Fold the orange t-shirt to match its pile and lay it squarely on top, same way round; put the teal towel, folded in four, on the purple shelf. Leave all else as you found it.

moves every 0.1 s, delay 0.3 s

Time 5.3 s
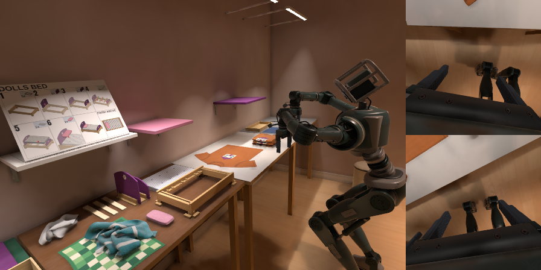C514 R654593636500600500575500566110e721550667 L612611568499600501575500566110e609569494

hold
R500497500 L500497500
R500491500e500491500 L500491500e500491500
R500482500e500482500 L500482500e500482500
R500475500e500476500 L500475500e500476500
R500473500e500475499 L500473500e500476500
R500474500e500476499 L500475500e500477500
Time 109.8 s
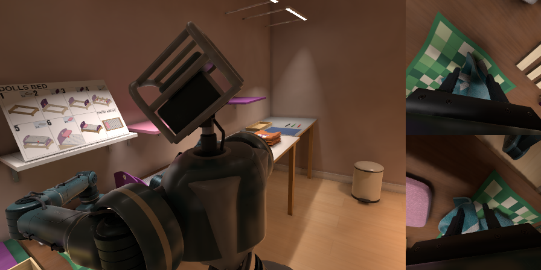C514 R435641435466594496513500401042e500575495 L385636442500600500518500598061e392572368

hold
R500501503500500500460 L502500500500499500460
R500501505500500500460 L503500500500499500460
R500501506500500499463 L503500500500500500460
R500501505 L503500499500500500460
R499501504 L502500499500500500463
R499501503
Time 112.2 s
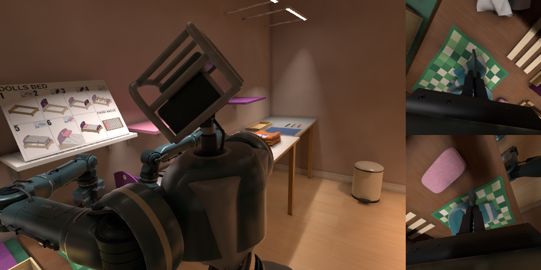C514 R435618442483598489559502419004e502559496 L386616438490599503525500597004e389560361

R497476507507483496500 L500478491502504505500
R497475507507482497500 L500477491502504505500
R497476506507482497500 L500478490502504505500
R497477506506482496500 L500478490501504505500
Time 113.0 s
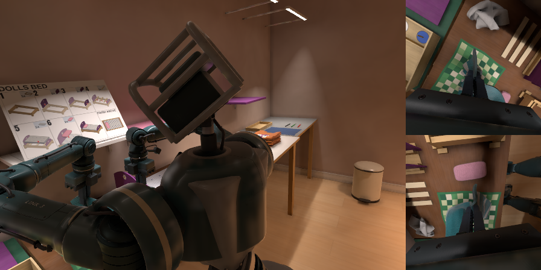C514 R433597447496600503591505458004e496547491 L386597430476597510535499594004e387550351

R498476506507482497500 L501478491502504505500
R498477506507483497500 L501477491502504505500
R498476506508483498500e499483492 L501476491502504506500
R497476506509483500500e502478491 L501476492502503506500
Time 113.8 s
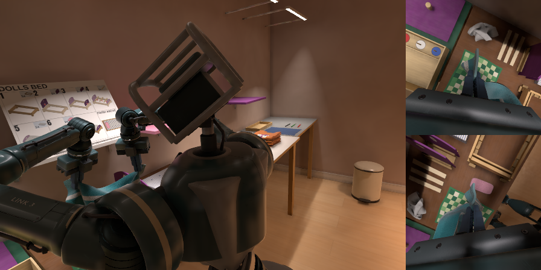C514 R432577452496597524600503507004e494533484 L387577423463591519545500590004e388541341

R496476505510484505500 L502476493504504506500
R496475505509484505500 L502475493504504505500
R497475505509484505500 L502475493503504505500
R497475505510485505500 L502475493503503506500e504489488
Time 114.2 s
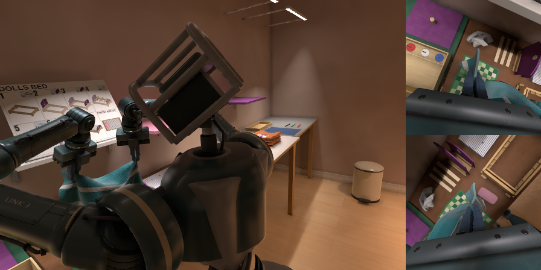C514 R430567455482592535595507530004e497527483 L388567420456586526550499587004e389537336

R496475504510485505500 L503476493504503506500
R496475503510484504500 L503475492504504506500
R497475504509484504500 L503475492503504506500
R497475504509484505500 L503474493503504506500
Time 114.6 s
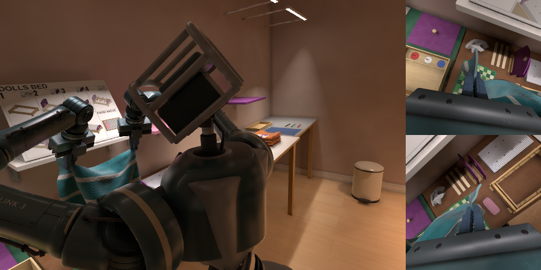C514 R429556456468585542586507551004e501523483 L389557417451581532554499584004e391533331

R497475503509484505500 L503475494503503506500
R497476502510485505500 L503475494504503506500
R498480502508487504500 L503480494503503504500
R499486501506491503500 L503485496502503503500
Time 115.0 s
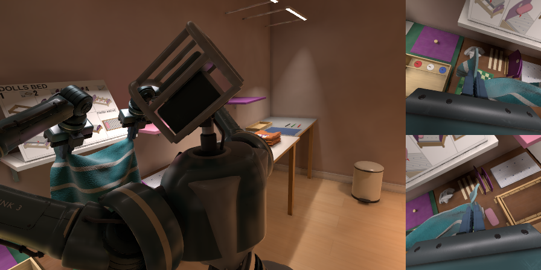C514 R427546458453577544571504570004e506522484 L390546413446575539558500581004e392531327

R499492501503495502500 L501493498
hold
hold
hold
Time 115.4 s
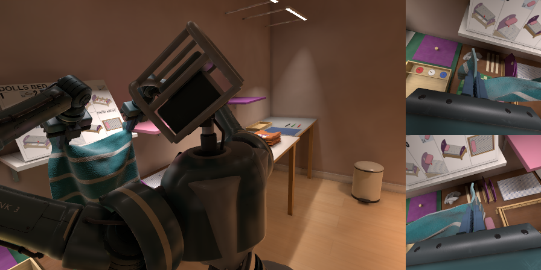C514 R427539458444570543561500579004e510521485 L391540412444571543561500580004e393529325

hold
hold
hold
hold
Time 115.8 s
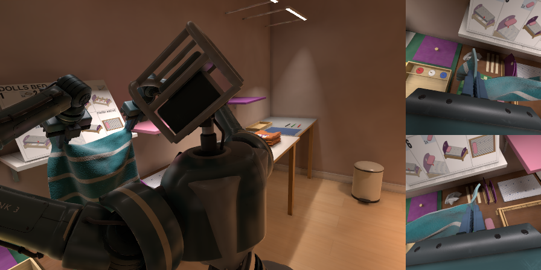C514 R427539458444570543561500579004e510521485 L391540411444571543561500580004e393530325

hold
hold
hold
hold
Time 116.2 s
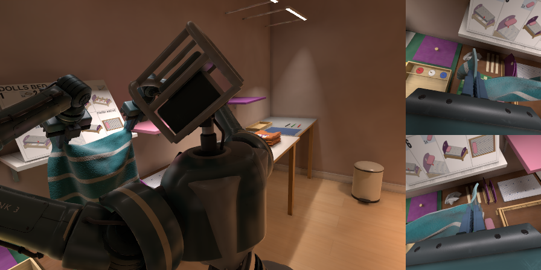C514 R427539458444570543561500579004e510521485 L391540411444571543560500580004e393530325

hold
hold
hold
hold
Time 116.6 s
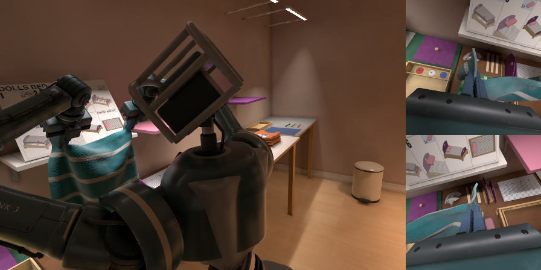C514 R427539458444570543561500579004e510521485 L391540411444571543560500580004e393530325

hold
L500499500
hold
hold
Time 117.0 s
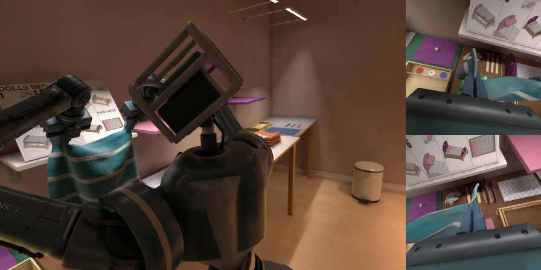C514 R427539458444570543561500579004e510521485 L391540411444571543560500580004e393530325

hold
hold
hold
hold
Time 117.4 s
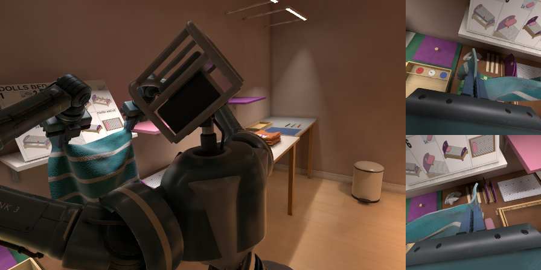C514 R427539458444570543561500579004e510521485 L391539411444571543560500580004e393529325

hold
hold
hold
hold
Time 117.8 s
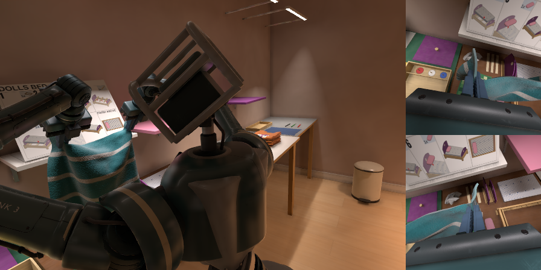C514 R427539458444570543561500579004e510521485 L391539411444571543560500580004e393529325

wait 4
R500499500 L500499500
R502494499 L501494498
R505487499 L503487495
R510478498 L505479491e507490495
R512474498 L506474490
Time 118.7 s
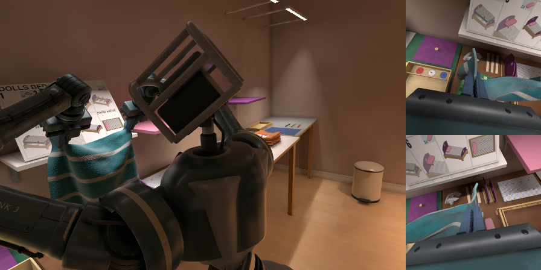C514 R427539458444570543561500579004e510521485 L391539411444571543560500580004e393529325

R510476498 L505476491
R507483499 L503482493
R504491499 L501491497
L501497499
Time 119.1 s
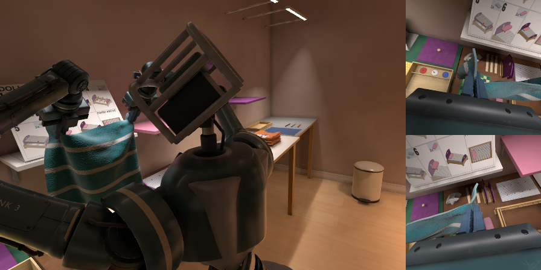C514 R431529458444570543561500579004e512518483 L393529407444571543561500580004e396525323

hold
hold
hold
hold
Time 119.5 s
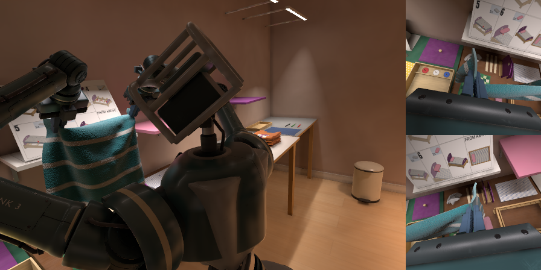C514 R432527457444570543561500579004e513517482 L394527407444571543561500580004e397524323

B498496500
B495491500
R501499501 B492484500
B490477500
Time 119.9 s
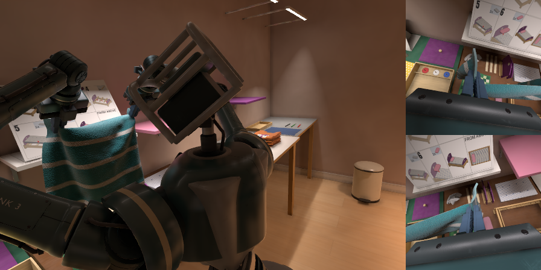C514 R432527457444570543561500579004e513517483 L394527407444571543560500580004e397524324

B487472500
B485468500
B484466501
B484464501
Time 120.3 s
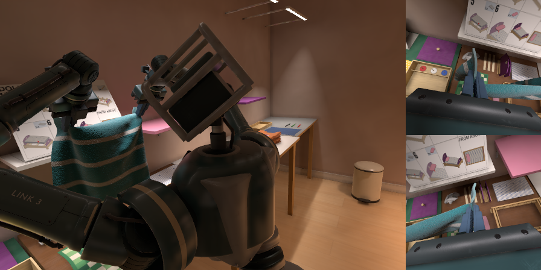C514 R441527462444571543561500579004e522517487 L402527411444571543561500580004e405524328

B484464500
B484466500
B486469500
B488473500
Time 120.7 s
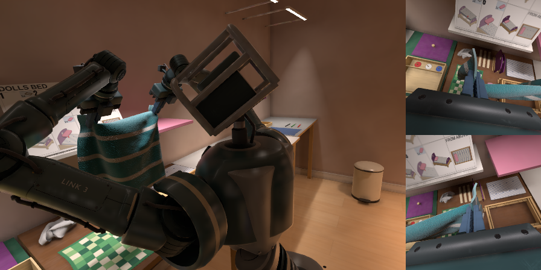C514 R455527469444570543561500579004e536517495 L417527419444571543560500580004e420524335

B490478500
B492484500
B495490500
hold
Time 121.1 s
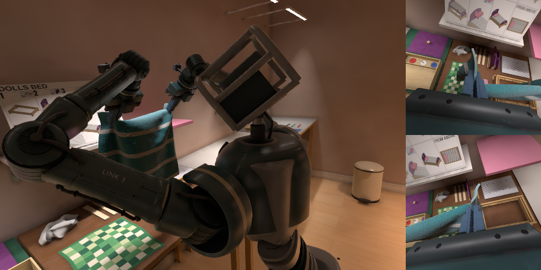C514 R467527476444570543561500579004e547517501 L428527425444571543560500580004e431524341

B500499500
B501498500
B501495500
B500493500
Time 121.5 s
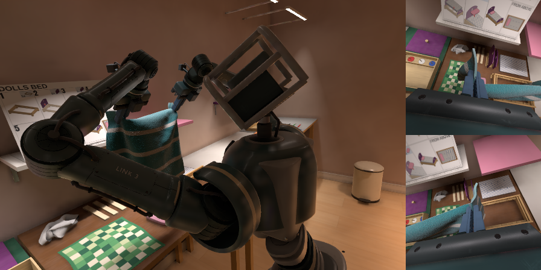C514 R469527477443570543561500579004e550517502 L431527426444571543560500580004e434524343

B500491500
B500489500
B500487500
B499486500
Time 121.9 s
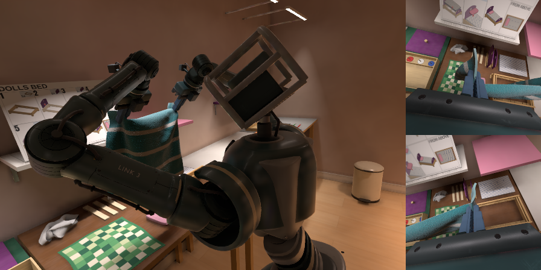C514 R471527479444570543561500579004e551517504 L432527428444571543560500580004e435524345

B500484500
B500483500
B500481500
B500479500
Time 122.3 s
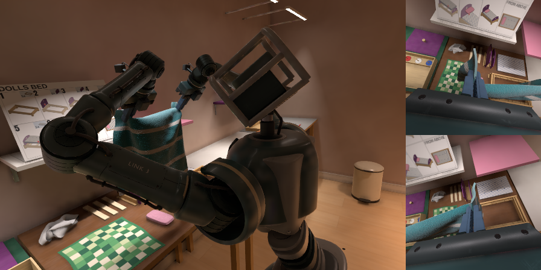C514 R474527483444570543561500579004e555517509 L436527432444571543560500580004e439524349

B500478500
B500476500
B500475500
B500473500
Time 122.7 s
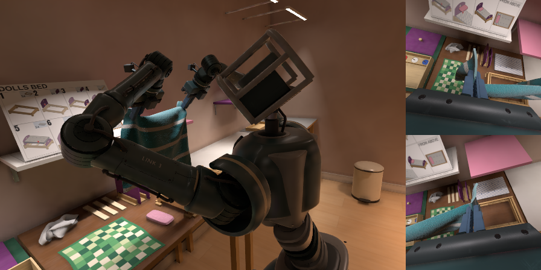C514 R479527490444570543561500579004e560517515 L441527439444571543560500580004e444524356

B500472500
B500470500
B500469500
B500467500
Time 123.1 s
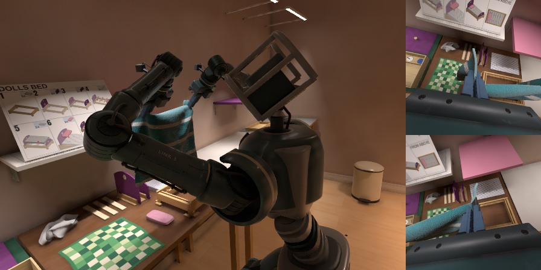C514 R486527499444570543561500579004e566517524 L447527448444571543560500580004e450524365

B500466500
B500465500
B500465500
B500464500
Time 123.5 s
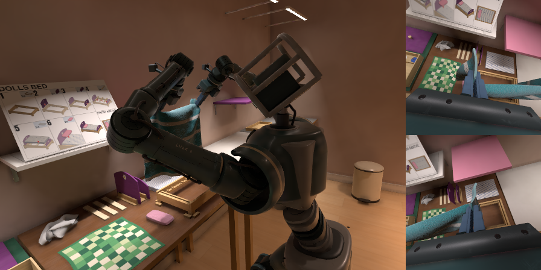C514 R494527510444570543561500579004e575517535 L456527459444571543560500580004e459524376

B500462500
B500461500
B500461500
B500460500
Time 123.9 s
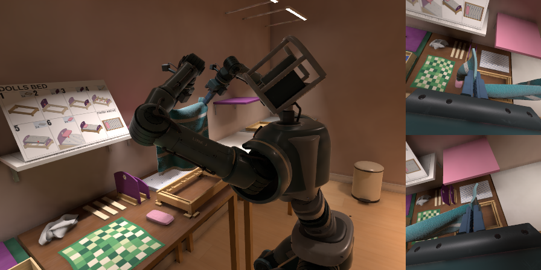C514 R503527522444570543561500579004e584517547 L465527471444571543560500580004e468524388

B500459501
B500459501
B500459500
B500458499
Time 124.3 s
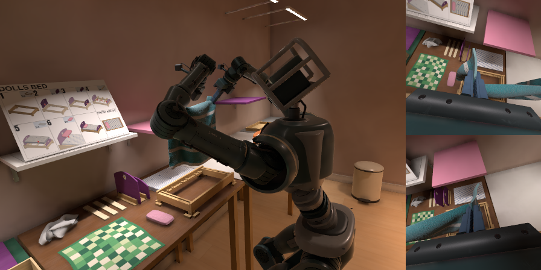C514 R513527535444570543561500580004e594517560 L475527484444571543560500580004e478524401

B500457500
B500457500
B500457500
B500458500
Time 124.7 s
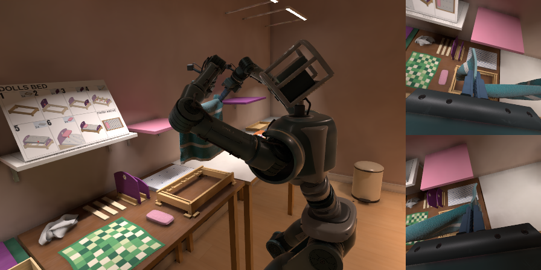C514 R524527549444570543561500579004e604517574 L485527498444571543560500580004e489524415

B500457500
B500457500
B500457500
B500458500
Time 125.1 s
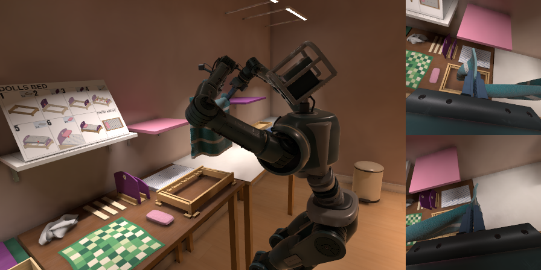C514 R535527563444570543561500580004e615517588 L496527512444571543560500580004e499524429

B500458500
B500458500
B500459500
B500460500
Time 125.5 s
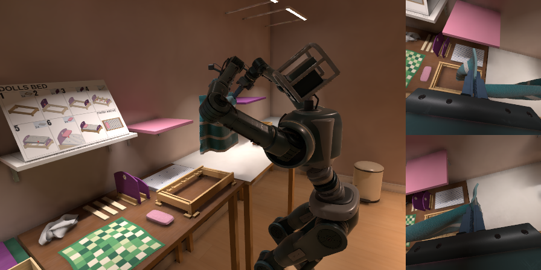C514 R545527577444570543561500580004e626517603 L507527526444571543560500580004e510524443

B500460500
B500460500
B500461500
B500463500
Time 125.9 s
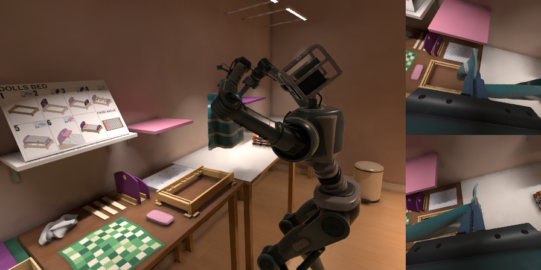C514 R556527591444570543561500580004e636517616 L517527540444571543560500580004e520524457

B500464500
B500465500
B500465500
B500466500
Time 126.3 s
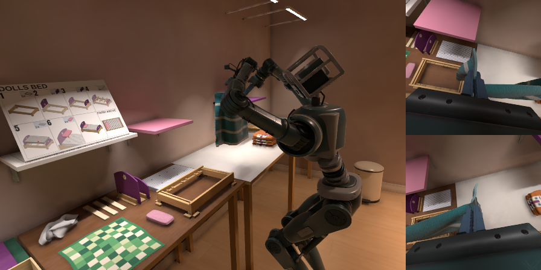C514 R565527603444570543561500580004e646517629 L527527553444571543560500580004e530524469

B500468500
B500470500
B500471500
B500471500
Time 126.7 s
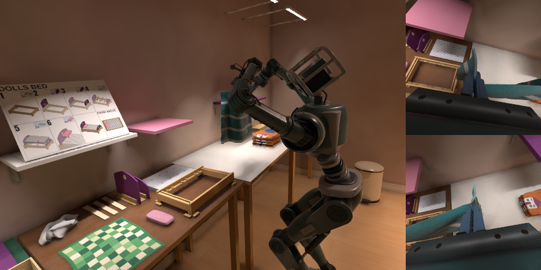C514 R574527615444570543561500579004e654517640 L536527564444571543560500580004e539524481

B500473500
B500475500
B500476500
B500477500
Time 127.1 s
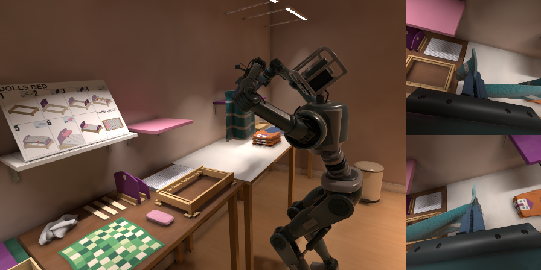C514 R581527624444570543561500579004e662517649 L543527573444571543560500580004e546524490

B500479500
B500481500
B500483500
B500485500
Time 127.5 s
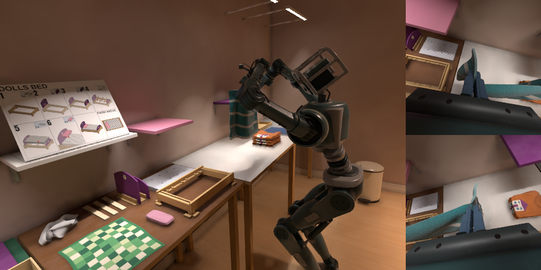C514 R587527632444570543561500579004e667517657 L549527581444571543560500580004e552524498

B500486500
B500488500
B500490500
B500492500
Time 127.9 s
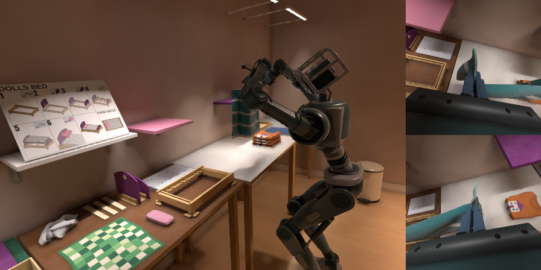C514 R591527637444570543561500580004e671517662 L552527586444571543560500580004e556524503

B500493500
B500495500
hold
B500499500
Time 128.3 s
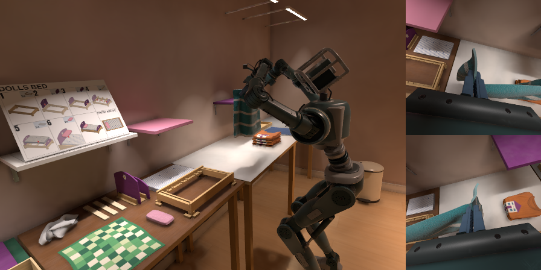C514 R593527640444570543561500580004e674517665 L555527589444571543560500580004e558524506

hold
hold
hold
hold
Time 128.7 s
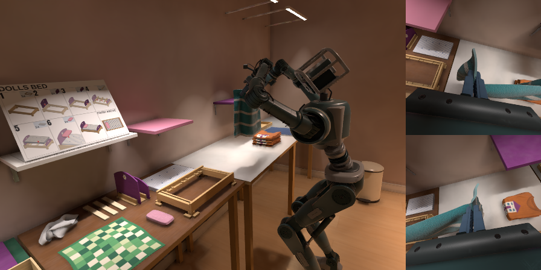C514 R594527640444570543561500580004e674517666 L555527590444571543560500580004e558524506

hold
hold
hold
hold
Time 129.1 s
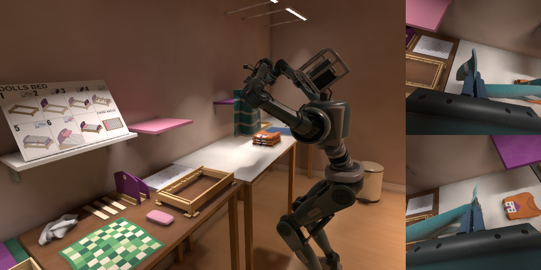C514 R594527641444570543561500580004e674517666 L555527590444571543560500580004e558524506

hold
hold
hold
hold
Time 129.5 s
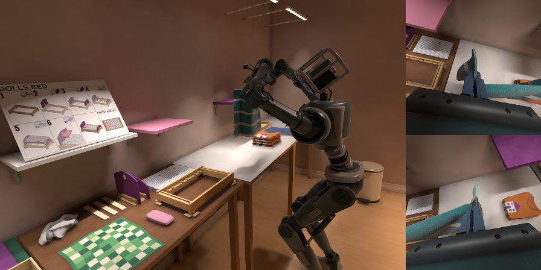C514 R594527641444570543561500579004e674517666 L555527590444571543560500580004e558524506

hold
hold
hold
R496503503500500500500 L496503503500500500500
R491507507500501500500 L491507507500499500500
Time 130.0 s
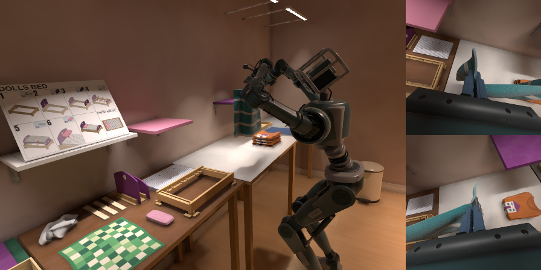C514 R594527641444570543561500579004e674517666 L555527590444571543560500580004e558524506

R485513511500503500500 L485513512500498500500
R481516514500503500500 L481516515500497500500
R479517515500503500500 L479517516500497500500
R479517515500503500500 L479517516500497500500
R480518515501504500500 L480518515500497501500
